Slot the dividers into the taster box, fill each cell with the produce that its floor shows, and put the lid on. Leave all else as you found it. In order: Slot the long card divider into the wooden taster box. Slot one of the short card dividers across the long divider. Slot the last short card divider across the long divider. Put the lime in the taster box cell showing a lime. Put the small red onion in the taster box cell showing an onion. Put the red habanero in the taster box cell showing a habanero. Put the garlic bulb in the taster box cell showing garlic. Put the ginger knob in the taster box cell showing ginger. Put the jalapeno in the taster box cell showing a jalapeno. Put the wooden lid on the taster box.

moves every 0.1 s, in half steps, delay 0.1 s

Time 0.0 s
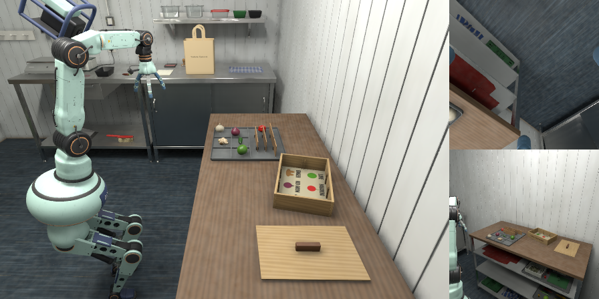C530 R403613604500600500475500597142t500418647i571541647m429541647e350552534

hold
R500496500
R500486500e498486501
R500472500e496472501
R500462500e496462501
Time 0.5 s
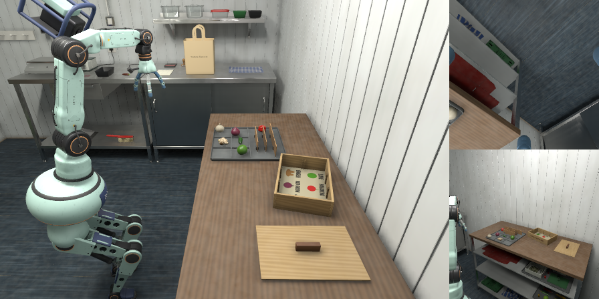C530 R403610604500600500475500597142t500418647i571541647m429541647e350551534

R500452500e497460502
R500450500e498460501
R500456500e498460501
R501456502e498460501
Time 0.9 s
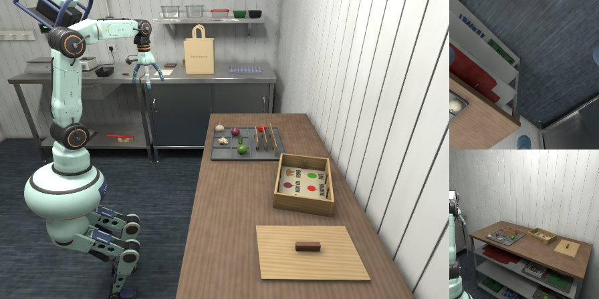C530 R403600604500600500475500597142t500418647i571541647m429541647e349543535

R503456500e498458501
R502458499e498458501
R500458500e497458500
R500458500e498458501
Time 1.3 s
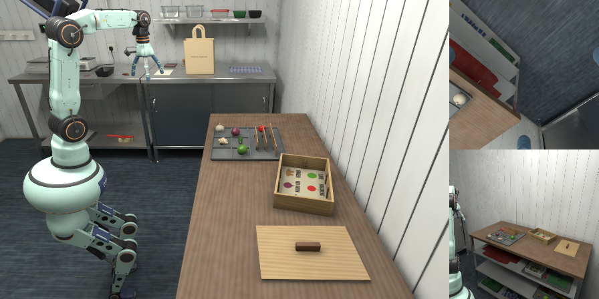C530 R403592604500600500475500597142t500418647i571541647m429541647e349534535

R501460502e498456501
R501458502e497454500
R500458500e497452500
R500460500e497452500
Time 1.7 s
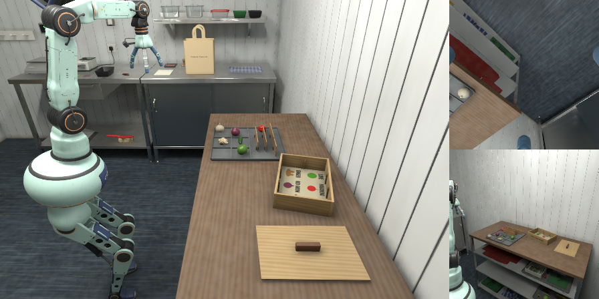C530 R403581604500600500475500597142t500418647i571541647m429541647e349524535

R500466500e497452500
R500478500e497454500
Re497472500
hold
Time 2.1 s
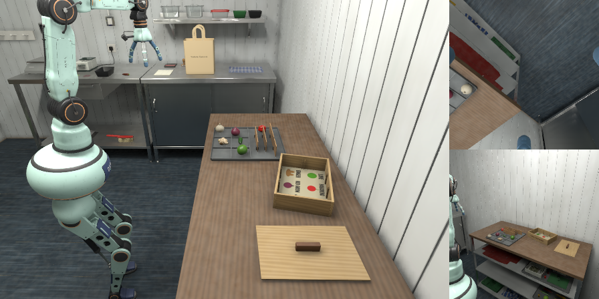C530 R403575604500600500475500597142t500418647i571541647m429541647e349514535

hold
R494496499
hold
hold
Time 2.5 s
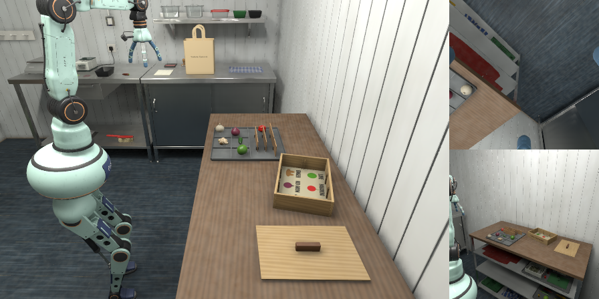C530 R402575603500600500475500597142t500418647i571541647m429541647e349513536

B501500498
B502500493
B504501487
B506501481
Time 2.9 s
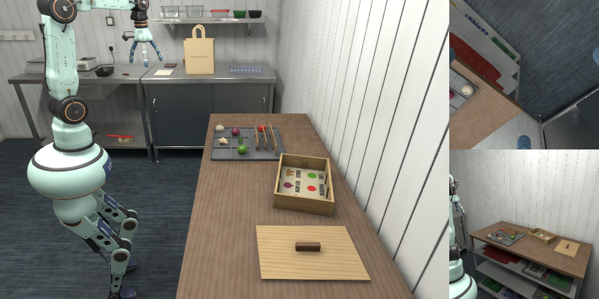C530 R404575603500600500477500597142t500418647i571541647m429541647e349513536

B508501475
B509502469
B511502464
B512502459
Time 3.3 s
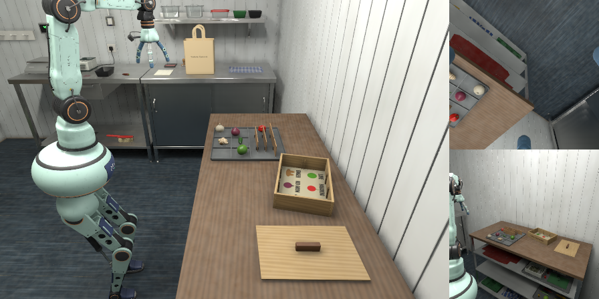C530 R413575599500600500485500599142t500418647i571541647m429541647e352513536

B514502454
B516502448
B517502444
B518502439
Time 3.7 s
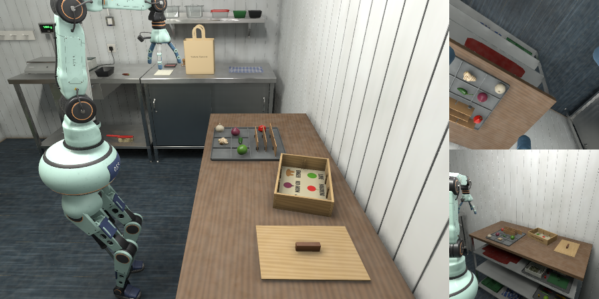C530 R429575589500600500499500600142t500418647i571541647m429541647e359513536

B519502435
B521503432
B522503428
B522503426
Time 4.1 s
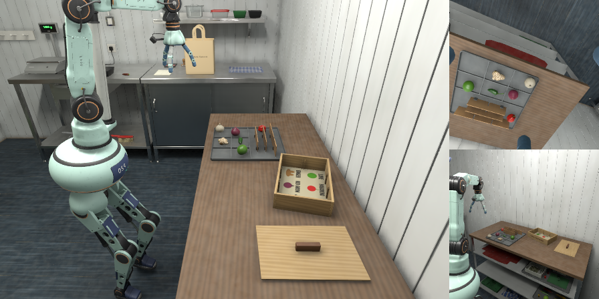C530 R444575576500600500516500599142t500418647i571541647m429541647e368513535

B523503422
B524503420
B525502418
B526502416
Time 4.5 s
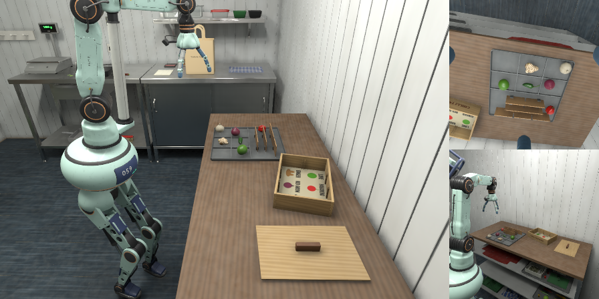C530 R464575550500600500542500591142t500418647i571541647m429541647e378513532

B526503415
B526503415
B526503414
B526503415
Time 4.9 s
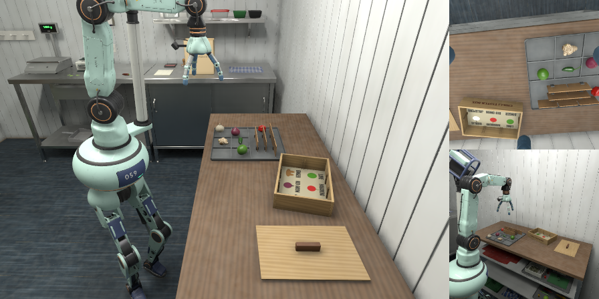C530 R476575521500600500563500577142t500418647i571541647m429541647e388513525

B526503414
B526502415
B525502417
B524503419
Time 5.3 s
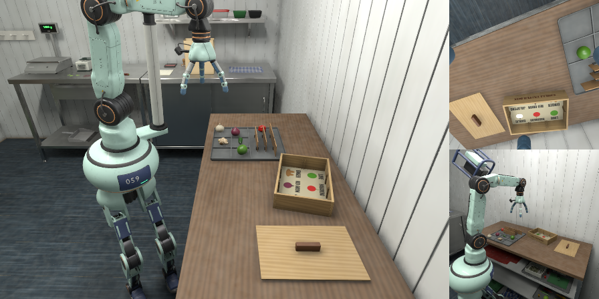C530 R480575489500600500581500559142t500418647i571541647m429541647e396513516

B523503421
B523503424
B523503426
B522503429
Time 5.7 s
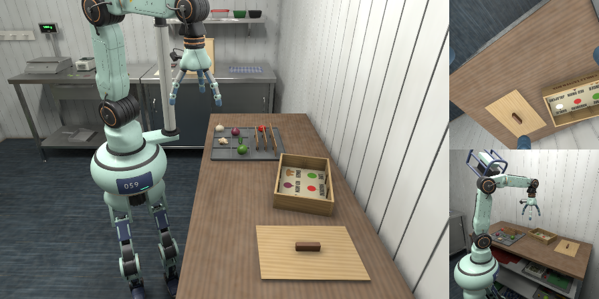C530 R477575461500600500593500538142t500418647i571541647m429541647e401513506

B520502432
B519502437
B518502441
B516502446
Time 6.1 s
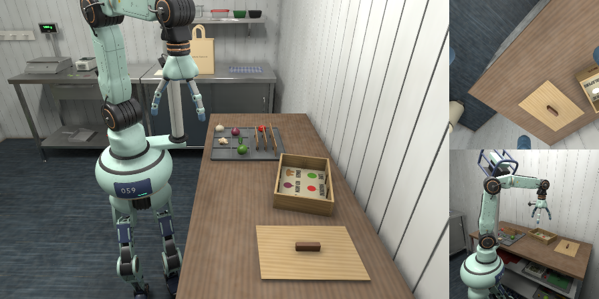C530 R468575437500600500598500519142t500418647i571541647m429541647e403513497

B515502451
B513502456
B512502461
B510502466
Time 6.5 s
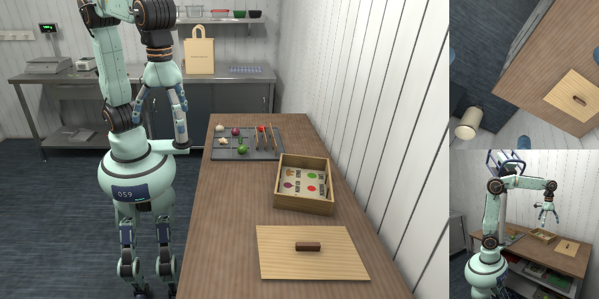C530 R459575422500600500600500504142t500418647i571541647m429541647e404513490

B508502472
B507501477
B505501483
B503500489
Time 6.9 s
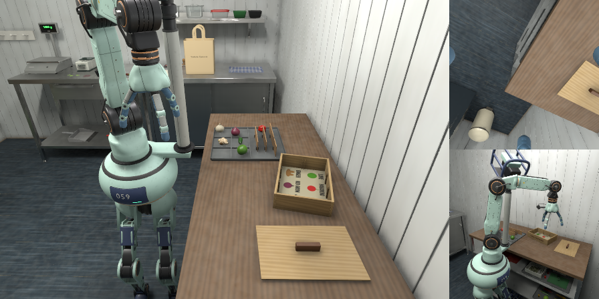C530 R454575414500600500600500496142t500418647i571541647m429541647e404513486

hold
hold
hold
hold
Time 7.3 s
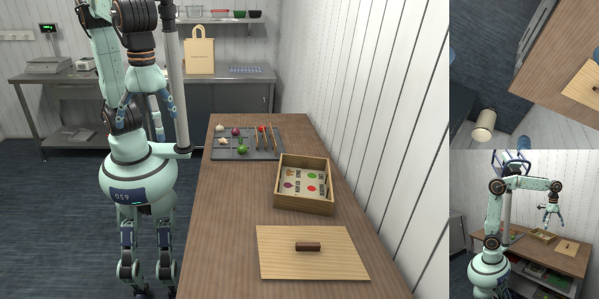C530 R452575413500600500600500495142t500418647i571541647m429541647e404513485

hold
hold
hold
R500524500t500509500i492495500m508495500
R500548500t500512500i490494500m510494500
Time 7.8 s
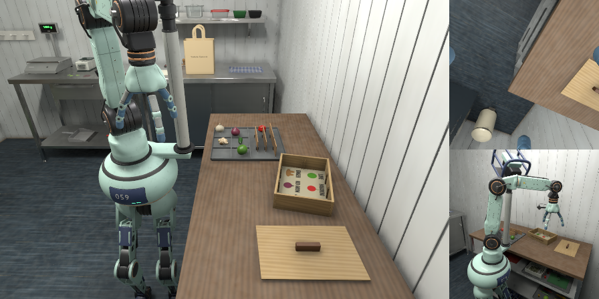C530 R452576413500600500600500495142t500418647i571541647m429541647e404513485

R500568500t500511500i490495500m510495500
R500576500t500508499i491495499m509495499
R500582500t500506500i491495500m509495500
R500582497t500505500i491494500m509494500
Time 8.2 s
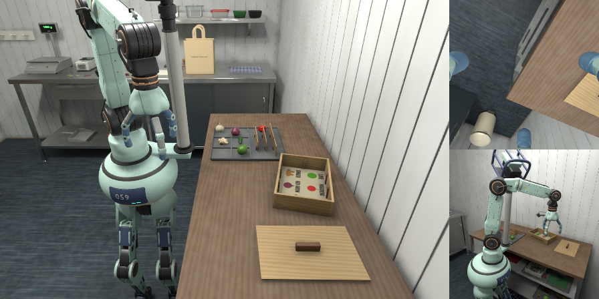C530 R452591413500600500600500495117t500433647i557533647m443533647e404513484

R500580497t500506500i490494500m510494500
R500576500t500507500i490494500m510494500
R500562500t500508500i490495500m510495500
R500544500t500508500i490494500m510494500
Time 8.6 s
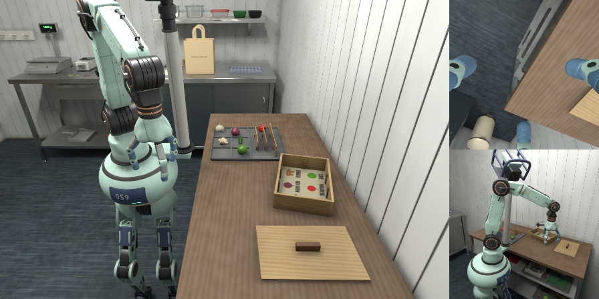C530 R452608413500600500600500495094t500440647i546526647m454526647e406514480

R500522500t500508500i490494500m510494500
Rt500508500i490494500m510494500
Rt500509500i489494500m511494500
R500500500t500511500i489494500m511494500
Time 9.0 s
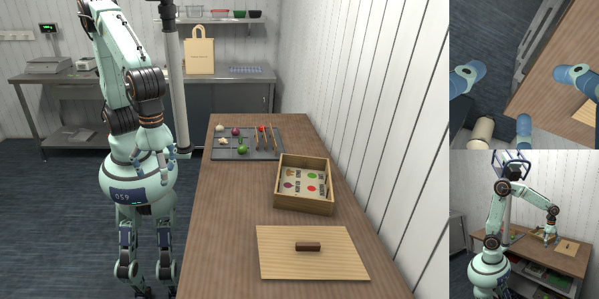C530 R452612413500600500600500495073t500449647i536521647m464521647e408514478

Rt500512500i489494500m511494500
Rt500512500i489494500m511494500
Rt500512500i495497500m505497500 B500500501
Rt500513500i495497500m505497500 B500500505
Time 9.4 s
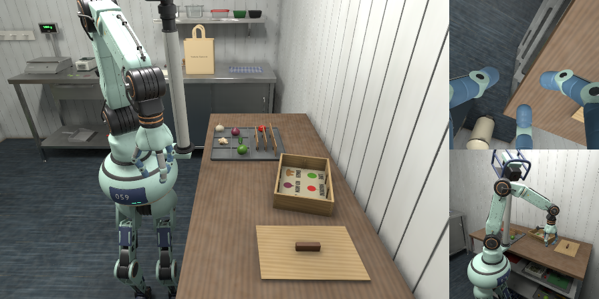C530 R452612413500600500600500495045t500463647i523514647m477514647e408514478

Rt500513500 B500500512
Rt500503499i494496498m506496498 B499500519
Rt500510495i484491492m516491492 B499501526
Rt500504499i496497498m504497498 B499501532
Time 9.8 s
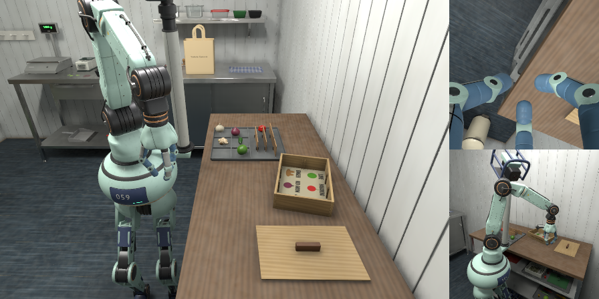C530 R456612415500600500600500499026t500476646i517510646m483510646e408514479

R501500502t500510497i491495496m509495496 B499501538
Rt500513495i489494493m511494493 B499501545
Rt500497502i507504503m493504503 B499501550
Rt500493504 B499501555
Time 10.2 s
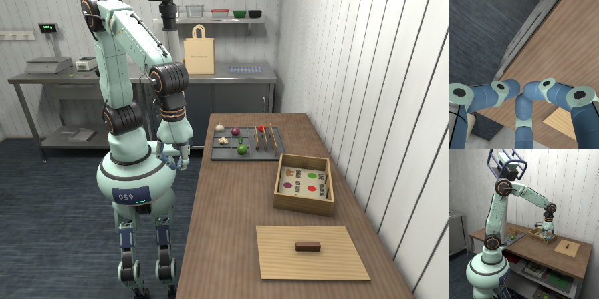C530 R464612422500600500600500509003t500487643i507504641m493504641e410514480

B498501560
B498501565
Rm498502501 B498501569
Ri501501501 B498501573
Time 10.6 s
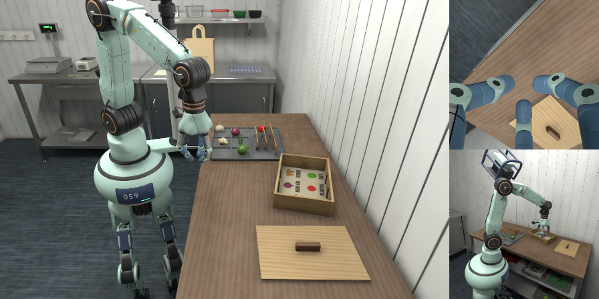C530 R479612437500600500596500529023t500480647i517509646m483509646e413514483

B498502577
B498502579
B498502582
B498501583
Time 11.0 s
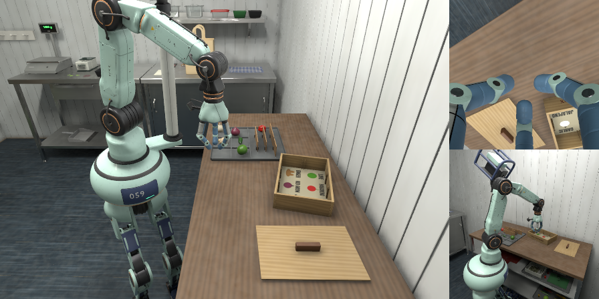C530 R491612458500600500586500551024t500480647i518510647m483510646e417514487

B498501585
B498502585
B497502584
B497502585
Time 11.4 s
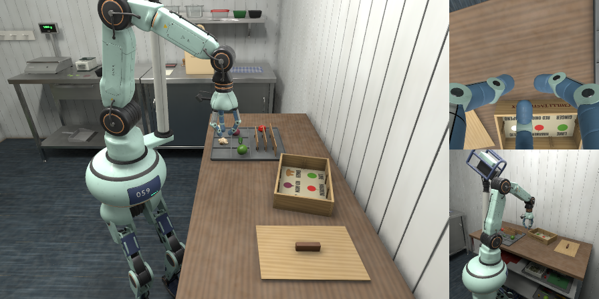C530 R497612479500600500573500569024t500480647i518510647m483510646e419514492

B498501584
B498501583
B498501581
B498502577
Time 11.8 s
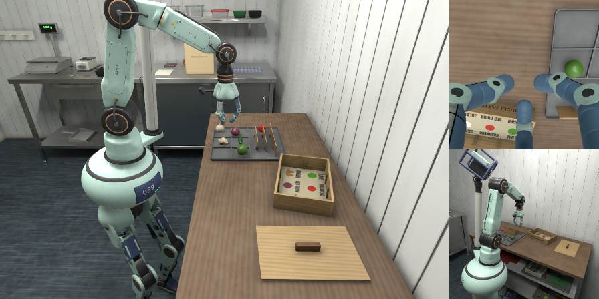C530 R499612508500600500550500586024t500480647i518510647m483510646e420514498

B498502574
B498502571
B498501567
B498501563
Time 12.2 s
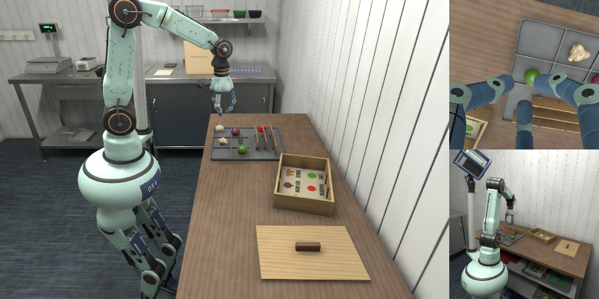C530 R494612531500600500530500595024t500480647i518510647m483510646e419514503

B499501558
B499501552
B499501546
B499501540
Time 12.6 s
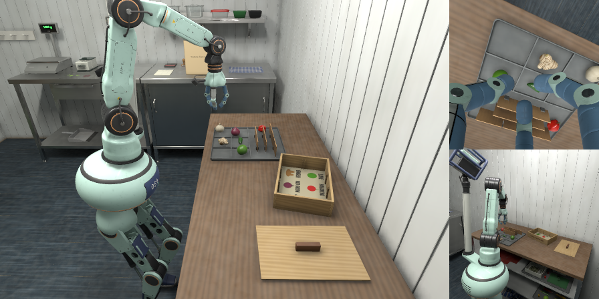C530 R487612547500600500514500599024t500480647i518510647m483510646e418514507

B499501535
B499500529
B499500523
B499500516
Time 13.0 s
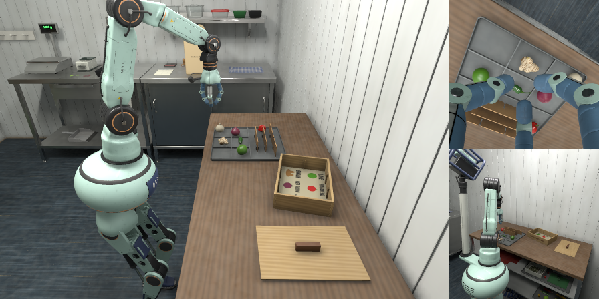C530 R483612555500600500504500600024t500480647i518510647m483510646e417514509

B500500509
hold
hold
hold
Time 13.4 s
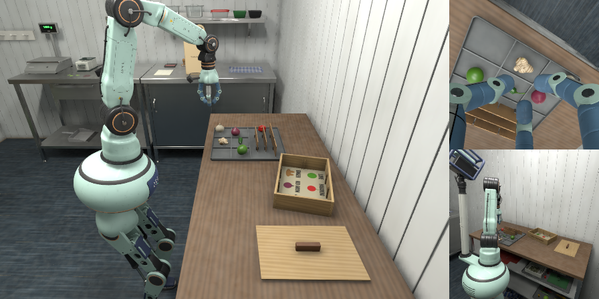C530 R481612557500600500501500600024t500480647i518510647m483510646e417514510

hold
R516508481500512500500t500497500i502501500m497501500
R534518461500526500500
R545522449500534500500
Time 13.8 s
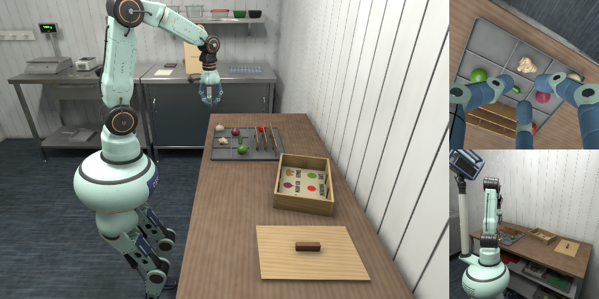C530 R482613556500600500505500600025t500479647i518510647m482510646e417514510

R547522445500536500500
R546522443500536500500
R546524443499536498500
R547524445499536498500
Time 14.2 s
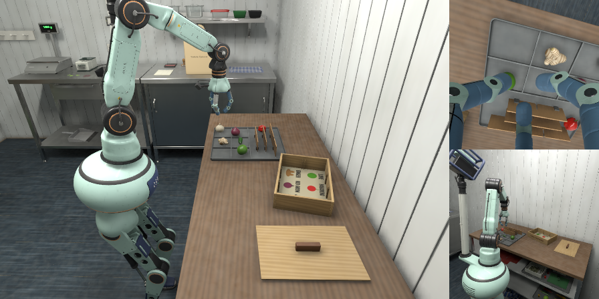C530 R493618543499600501534499594030t500477647i519511647m480511646e423516510

R547524445499536498500
R547524445499536498500
R547524445500536500500
R547522445500534500500
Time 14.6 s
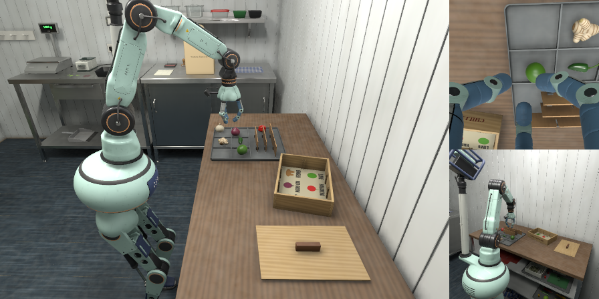C530 R503623531500600501558500581030t500477647i519511647m480511646e430518509

R547522445499534498500
R545524446499536498500
R545524446499536498500
R547524445499536498500
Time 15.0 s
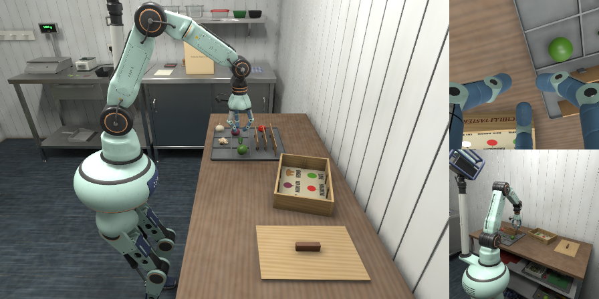C530 R514629519500600501578499563030t500477647i519511647m480511646e438522507

R547522445499536498500
R547524445500536500500
R547524445500536500500
R545524446499536498500
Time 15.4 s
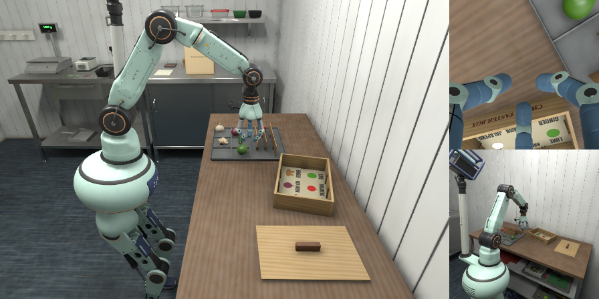C530 R524634507500600501592500540030t500477647i519511647m480511646e448527504

R547524445499536498500
R547524445499534498500
R547524445499536498500
R547524445499536498500
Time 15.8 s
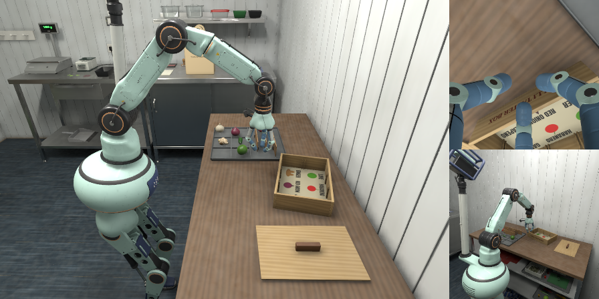C530 R535639495500600500599500514030t500477647i519511647m480511646e457534499

R545522446500536500500
R547522445500536500500
R545524446499534498500
R538522454499528498500
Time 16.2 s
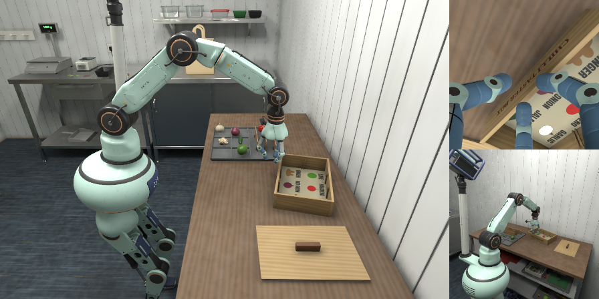C530 R545644483500600500599500486030t500477647i519511647m480511646e466543494

R531516464499520498500
R518508480499510498500
hold
hold
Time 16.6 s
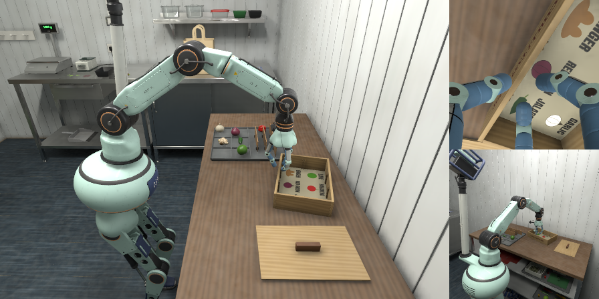C530 R550647477501600500597499474030t500477647i519511647m480511646e471550490

R500500500
R500502500
R500520500
R500538500500502503500
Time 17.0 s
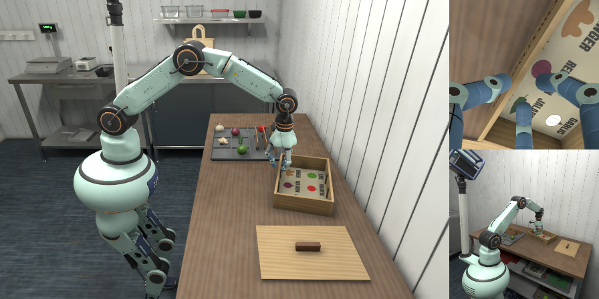C530 R550647477501600500597499474030t500477647i519511647m480511646e471550490

R500546500
R496542501500500500500
R483528504
R473510507
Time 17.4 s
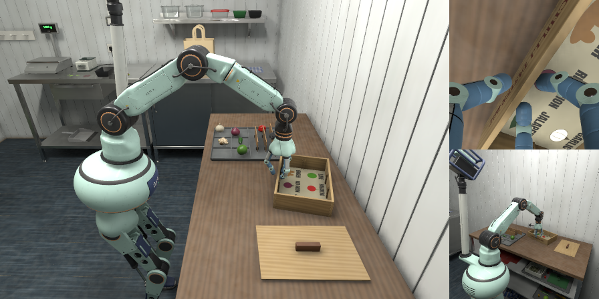C530 R550657477500600500596500473030t500477647i519511647m480511646e474554490

R469500507
R467500509
R468500510
R470500509m500498500
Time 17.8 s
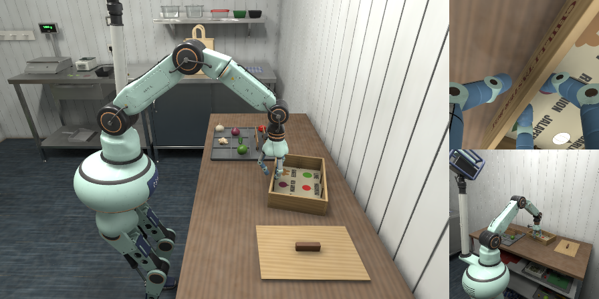C530 R543657478500600500596500474031t500477647i520513647m480513646e471549490

R481500504i501498499
hold
R500500500m500498500
Rm500498500
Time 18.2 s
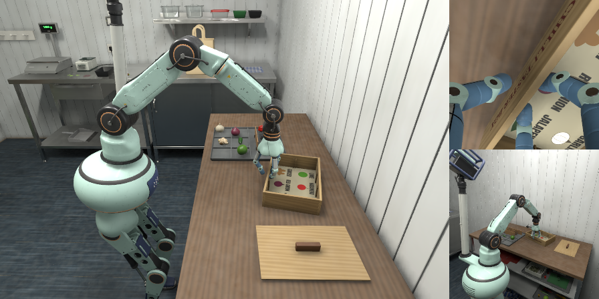C530 R540657479500600500596500474030t500477647i520511646m480512646e468546491

R498496501t500501500m500499500
R501472504t500506498i493497498m507496497
R503448515t500514494i484491492m517491491
R509448547500496500500t500520490i476487486m525486485
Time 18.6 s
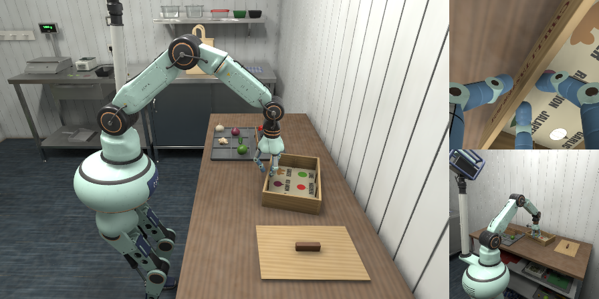C530 R540653480500600500596500474024t500480646i518510645m483510645e467545491

R519462582500492500500t500515493i482490489m519489489
R522482602500492500500t500490505i511507507m488507507
R523494606500492500500t500488506
R523500606500492500500
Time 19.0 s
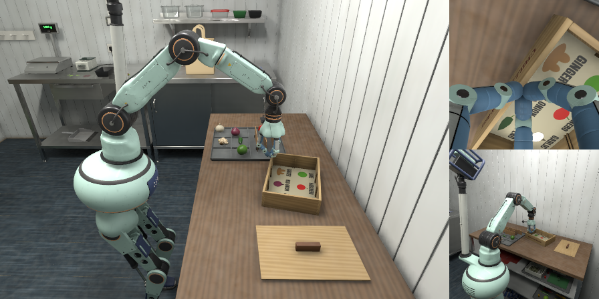C530 R544646498500600499598500478006t500487643i510505642m491505642e466543498

R523500606500492500500
R523500606500492500500m498501501
R523500606502492499500
R523502606502492499500
